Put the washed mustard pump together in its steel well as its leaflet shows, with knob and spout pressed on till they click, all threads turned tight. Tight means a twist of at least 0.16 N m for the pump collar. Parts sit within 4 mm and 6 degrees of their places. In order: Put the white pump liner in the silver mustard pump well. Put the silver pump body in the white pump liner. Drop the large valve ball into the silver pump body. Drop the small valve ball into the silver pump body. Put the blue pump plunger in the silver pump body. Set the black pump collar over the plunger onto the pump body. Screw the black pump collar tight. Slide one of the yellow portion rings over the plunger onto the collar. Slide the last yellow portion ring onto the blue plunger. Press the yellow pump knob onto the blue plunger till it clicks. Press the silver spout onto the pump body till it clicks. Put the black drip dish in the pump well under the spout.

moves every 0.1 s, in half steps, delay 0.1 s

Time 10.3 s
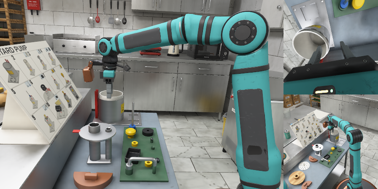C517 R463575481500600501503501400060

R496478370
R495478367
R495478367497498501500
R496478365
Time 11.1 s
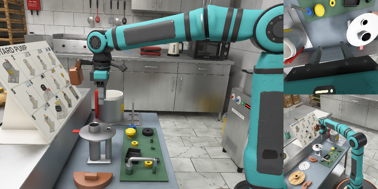C517 R460569439500600501504501400060

R497480368
R497490378497498501500
R498500395
R497512428
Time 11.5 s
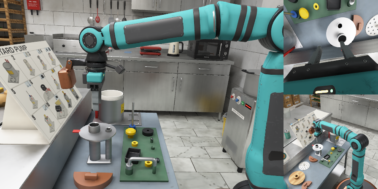C517 R459566418500600501505501400060

R499520461
R501518484
hold
hold
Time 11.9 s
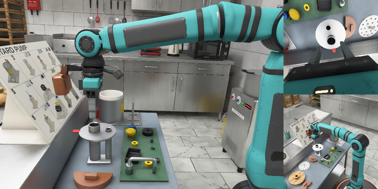C517 R459569409500600500506500400060

hold
hold
R503506499
R501518498
R501536498
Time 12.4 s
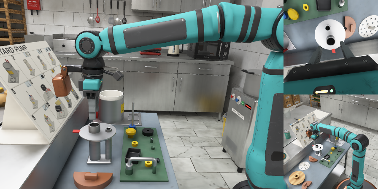C517 R459570409500600500506500400060

R501548498
R500552500
R503550499
R503540499
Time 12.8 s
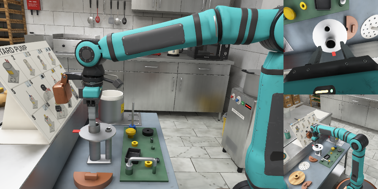C517 R459577409500600500506500400060

R503530499
hold
hold
hold
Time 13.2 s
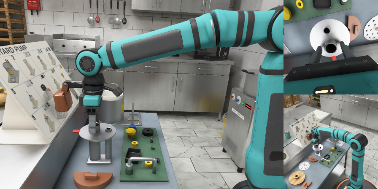C517 R459583409500600500506500400060

hold
R503498499502500501470
hold
hold
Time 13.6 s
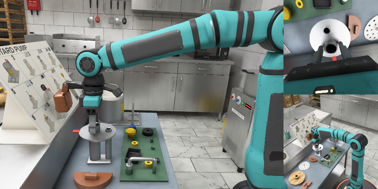C517 R459583409500600500506500400041

hold
R501496498
R501486498
R503470499
R503438502
R503410509
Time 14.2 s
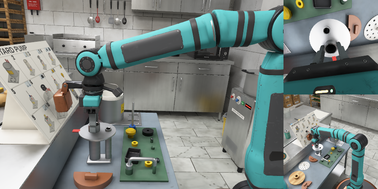C517 R459582409500600500506501400040

R503390531500502500500
R502384554
R502398583
R502416605
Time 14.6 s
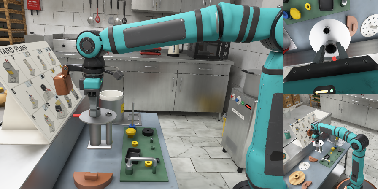C517 R459567413500600500505500400040

R504436620
R504448628
R506454631500502500500
R505456633
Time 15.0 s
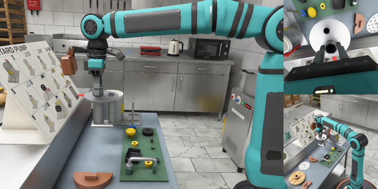C517 R459555431500600500505500400040

R504456635
R504458635
R504458635
R505458633
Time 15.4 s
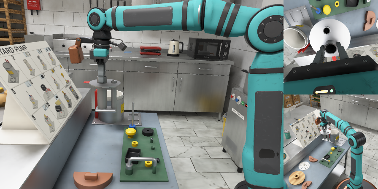C517 R459549453500600500504500400040

R505458633
R505458633503502499500
R504458635
R503458632500502500500
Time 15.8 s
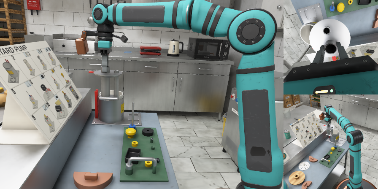C517 R459543475500600500504500400040

R503466625
R503480610
R504498577
R504512544
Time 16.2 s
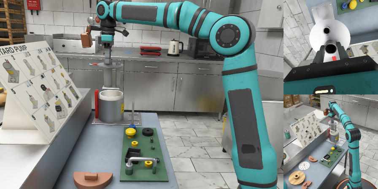C517 R459538496500600500503500400040

R503512517
R504506505
hold
hold
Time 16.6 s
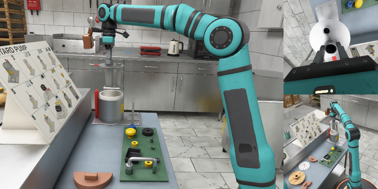C517 R459540501500600500503500400040

hold
hold
R504504498
R504514498
R503526499
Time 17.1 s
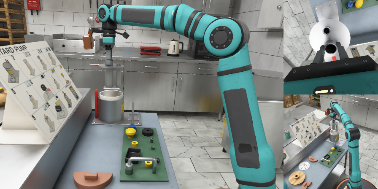C517 R459541502500600500503500400040

R503536499
R503550499
R504564498
R503572499
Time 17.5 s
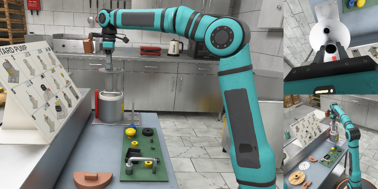C517 R459547502500600500503500400040

R503576499
R503578499
R504580498
R504578498
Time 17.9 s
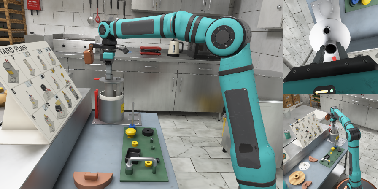C517 R459560502500600500503500400040

R504572498
R501556498
R503538499
R503518499
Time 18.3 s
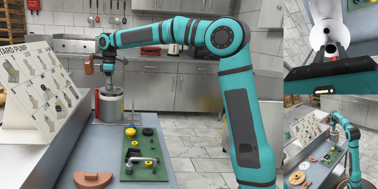C517 R459573502500600500503500400040

R504506498
hold
hold
hold
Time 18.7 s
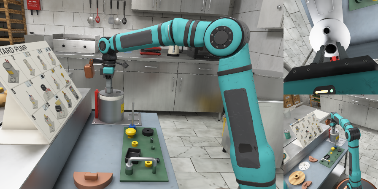C517 R459576502500600500503500400040

R503496499500498500516
hold
hold
hold
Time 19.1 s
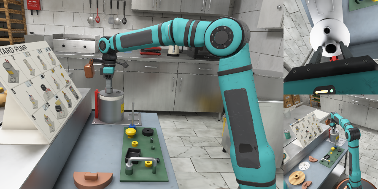C517 R460576502500600500504500400056

R501496498
R501486498
R501470498
R506442494502500501500
R511420483502498501478
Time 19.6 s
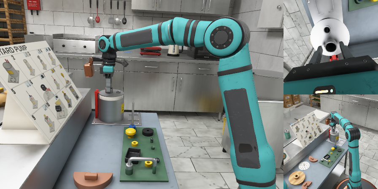C517 R459574502500600500504500400056

R528422454501494503500
R546440425499492504500
R561476401498490506500
R568500391500490507500
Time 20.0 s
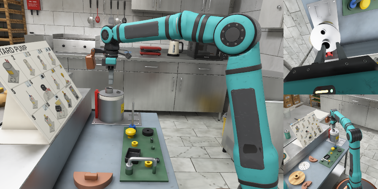C517 R464563494498600500507500400034

R571520386500488507500
R571526384500488507500
R572528382497490508500
R572528382497490508500
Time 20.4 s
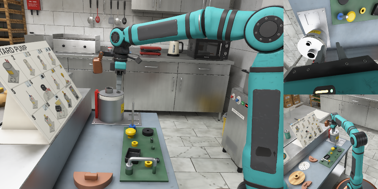C517 R475566476494600500514501401034

R572530385498490506500
R571530384498488506500
R571530384498488506500
R571528384497488508500
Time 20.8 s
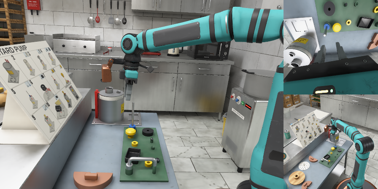C517 R486571457491600499520501402034

R572528382497490508500
R573528383497490508500
R572528382498490506500
R572528382497488505500
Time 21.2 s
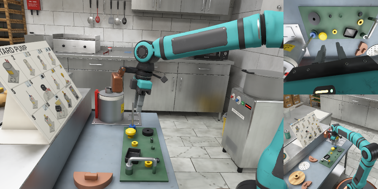C517 R498576438486599497525501403034

R571530384497488505500
R572532385496488507500
R569542390497490508500
R563556398497490508500
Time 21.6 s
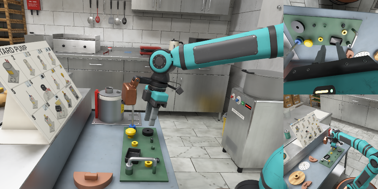C517 R509582419484599495532501405034

R547576423497492505500
R531586451498494503500
R517578475
R509558489497498501500
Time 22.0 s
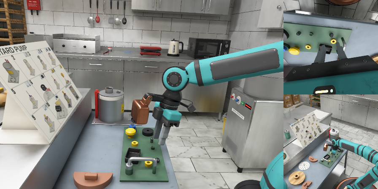C517 R516594407481598494536501407034

R504534498
hold
hold
hold
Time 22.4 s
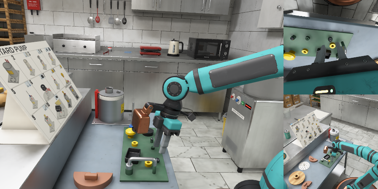C517 R517600406481598493536500407034

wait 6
R499508502
R499516502
R497534501
R497544501
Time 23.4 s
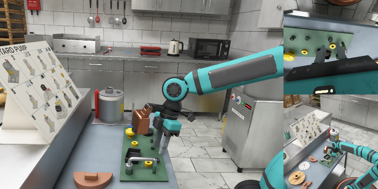C517 R517601406481598492536500407034

R500550500
R500546500
R503538499
R502528501
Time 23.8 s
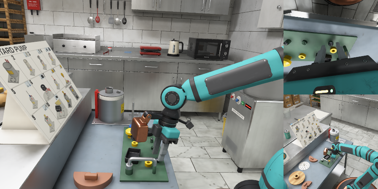C517 R516609406481598492536500407034

hold
hold
hold
hold
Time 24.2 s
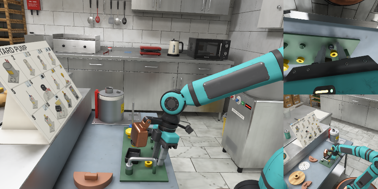C517 R516612406481598492536500407034

R500498500502500501481
hold
hold
hold
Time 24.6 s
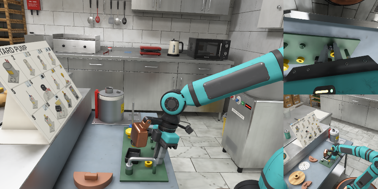C517 R516612406481598493536501407018

hold
R503488499500500500496
R502472501
R501442503
R497416508
